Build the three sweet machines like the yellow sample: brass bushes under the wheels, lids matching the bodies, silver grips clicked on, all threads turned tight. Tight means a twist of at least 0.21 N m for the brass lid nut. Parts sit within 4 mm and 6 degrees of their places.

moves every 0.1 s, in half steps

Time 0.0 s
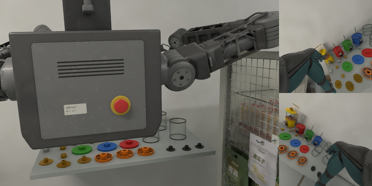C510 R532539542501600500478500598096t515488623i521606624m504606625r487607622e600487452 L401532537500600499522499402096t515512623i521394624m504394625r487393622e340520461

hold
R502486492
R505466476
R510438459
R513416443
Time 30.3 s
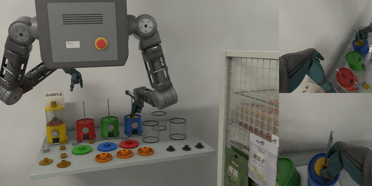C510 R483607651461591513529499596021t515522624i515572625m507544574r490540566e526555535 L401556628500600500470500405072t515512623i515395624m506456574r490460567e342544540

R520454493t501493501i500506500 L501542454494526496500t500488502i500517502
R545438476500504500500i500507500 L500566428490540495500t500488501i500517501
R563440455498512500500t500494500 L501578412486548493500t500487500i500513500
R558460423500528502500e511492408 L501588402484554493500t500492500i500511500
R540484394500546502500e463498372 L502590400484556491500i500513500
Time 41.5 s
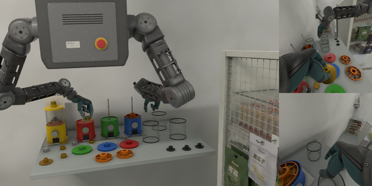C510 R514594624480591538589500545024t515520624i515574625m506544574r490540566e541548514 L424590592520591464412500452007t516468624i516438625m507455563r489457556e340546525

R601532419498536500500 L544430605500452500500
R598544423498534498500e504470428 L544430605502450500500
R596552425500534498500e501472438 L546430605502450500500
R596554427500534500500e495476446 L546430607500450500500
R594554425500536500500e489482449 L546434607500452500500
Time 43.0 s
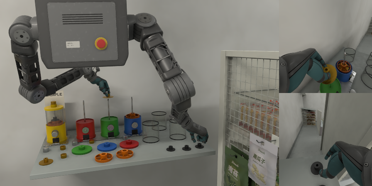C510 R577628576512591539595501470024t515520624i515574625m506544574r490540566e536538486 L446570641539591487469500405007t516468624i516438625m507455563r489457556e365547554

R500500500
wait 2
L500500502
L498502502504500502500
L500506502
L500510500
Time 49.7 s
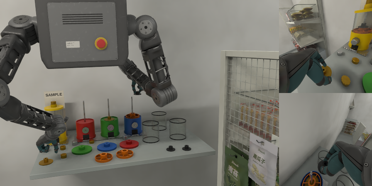C510 R490568646483592536591500542007t516530624i516559626m507545562r490543555e527554544 L380625547507591541599499484024t516480624i515427625m507456574r490460566e371531455

R435518549500486502500t501511497i501488496 L449526447498466500500
R462516528500490500500t501513496i502487495 L470516466500480500500
Rt501511497i502489496 L485508485500492500500
Rt501508498i501492497
hold
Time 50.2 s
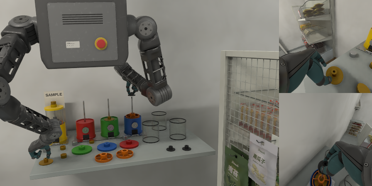C510 R484570651481592535588500547008t516530624i516560625m507545562r490543555e521554550 L374628541502591541600499496024t516480624i515427625m507456574r490460566e373529453

hold
R500500500
R498502500502500498500
R498504502502500496500
R498508502
R500510502
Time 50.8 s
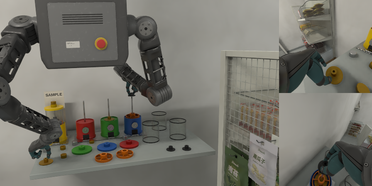C510 R483571651482591536588498547008t516530624i516560625m507545562r490543555e521554550 L374628541502591541600499496024t516480624i515427625m507456574r490460566e373530453

R502512500
R500512498
R500510500
R500510500
R500512500
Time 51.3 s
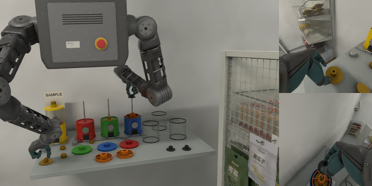C510 R483574651482591536588498547008t516530624i516560625m507545562r490543555e521555549 L374628541502591541600499496024t516480624i515427625m507456574r490460566e373530453

R500512500
R500512500
R500510500
R500512500
R500510500
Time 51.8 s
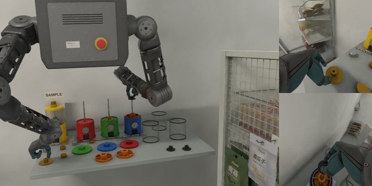C510 R483576651482591536588498547008t516530624i516560625m507545562r490543555e521555548 L374628541502591541600499496024t516480624i515427625m507456574r490460566e373530453

hold
R500502500
hold
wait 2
R500530500
R500560500
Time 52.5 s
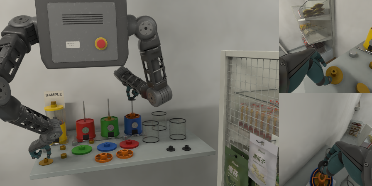C510 R483579651482591537588498547007t516530624i516559625m507545562r490543555e521555547 L374628542502591541600499496024t516480624i515427625m507456574r490460566e373530453

R500586498e503502486
R500590500e503502490
R502580500
R500560500t500507498i501493498
R500532500t500502499i500498499
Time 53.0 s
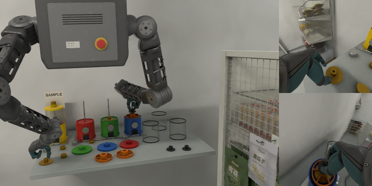C510 R483599651482591536588498547008t516530624i516559625m507545562r490543555e521556545 L374628541502591541600499496024t516480624i515427625m507456574r490460566e373530453

Rt500499500i500501500
Rt500497500i499503500
Rt500495500i499505500
Rt500491500i500512500m500499505r500498505
Rt500495500i500509500m500499504r500499505
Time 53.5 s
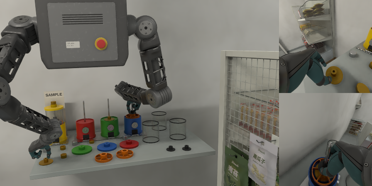C510 R483600651482591537588498547014t515525624i515564625m507545563r490543555e520556545 L374628541502591541600499496024t516480624i515427625m507456574r490460566e373530453

Rm500499508r500499505
R500500500m500499507r500499506
Rm500500506
Rr500499504
Rm500500502
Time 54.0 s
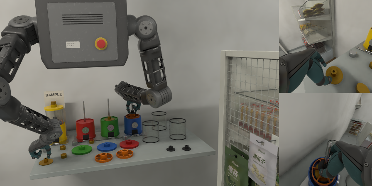C510 R483600651482591537588498547021t515521624i515572625m507544573r490540565e520556545 L374628541502591541600499496024t516480624i515427625m507456574r490460566e373530453

hold
hold
R505474490
R511450475t500493500i500507500
R523442443500498500500e542496456
R527458411500494500500i500506500e558490431
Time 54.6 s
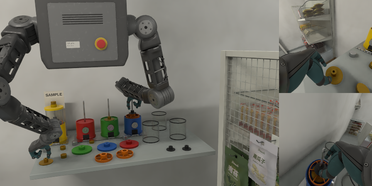C510 R486592646482591537588498547028t515517624i515577625m507543574r490540566e524556540 L374628542502591541600499496024t516480624i515427625m507456574r490460566e373530453

R516496387500490500500e561486411
R499534378500486500500e553480405
R489556377500484500500e549476407
R489558377498484500500e547468412
R489558377498484502500e544464420
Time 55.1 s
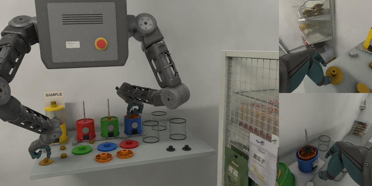C510 R486599616478591534582498557031t515514624i515579625m507543574r490540566e538550517 L374628541503591541600499496024t516480624i515427625m507456574r490460566e373530453

R489556377500484502500e540460426
R489558377500484500500e538460434
R489558377500484500500
R489558379498484502500
R491558377498484502500e522464455
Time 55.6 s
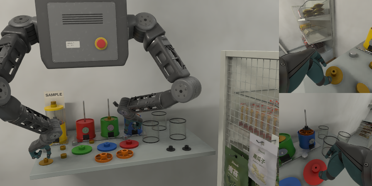C510 R483614585473591531574499568031t515514624i515579625m507543574r490540566e546540501 L374628541503591541600499496024t516480624i515427625m507456574r490460566e373530453

R491554381500484500500e518468463
R490552389500484500500e512474469
R491542411500488502500e505482476
R495530438500492502500
R498514468500496500500
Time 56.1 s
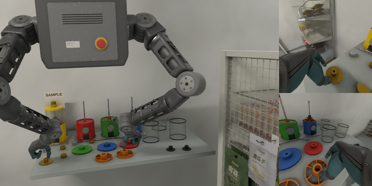C510 R480625561469591528565499576031t515514624i515579625m507543574r490540566e548535493 L374628541502591541600499496024t516480624i515427625m507456574r490460566e373529453

hold
hold
hold
R489506511498498500500
R479512521t500501500i500499500
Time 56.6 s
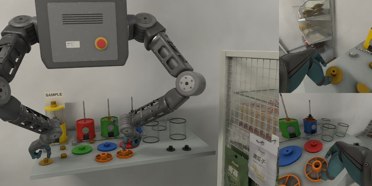C510 R479626559469591527565500576031t515514624i515579625m507543574r490540566e548535493 L374628541503591541600499496024t516480624i515427625m507456574r490460566e373529453

R473520525500498500500
R477524521t500505500i500495500
R485526511
R496524506t500504500i500495500
R500516500t500503500i500495500
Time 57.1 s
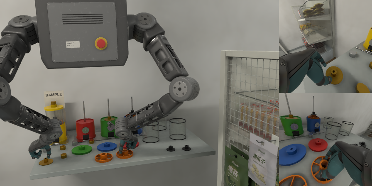C510 R474631564469591526564500577025t515519624i515575625m507543574r490540566e542540495 L374628541502591541600499496024t516480624i515427625m507456574r490460566e373529453

Rt500503500i500495500
Ri500495500
Rt500503500i500495500
Rt499500500i500499500
Rt500508499i501493498m500500499r500500499
Rt501515497i502485496m500500497r500500497
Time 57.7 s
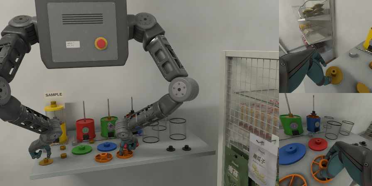C510 R475633564469591526564500577020t515521624i515569625m507543574r490540566e542540495 L374628541502591541600499496024t516480624i515427625m507456574r490460566e373529453

Rt502520495i503481494
Ri502482495m500500497r500500497
R500484500t502520495i502481494m500500497r500500497
R500458500m500500497
R495428514m500500497r500500497e522484495
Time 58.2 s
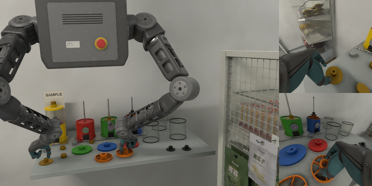C510 R475629564469591526564500577017t515523624i515568625m507543569r490540561e543539495 L374628541502591541600499496024t516480624i515427625m507456574r490460566e373529453

R488408533500502500500m500500497r500501497e518490501
R479396557500504500500e506502506
R472394571500504500500m500500497r500501498e489514511
R470394578500504500500e477524519
R469396582500506500500e465532524
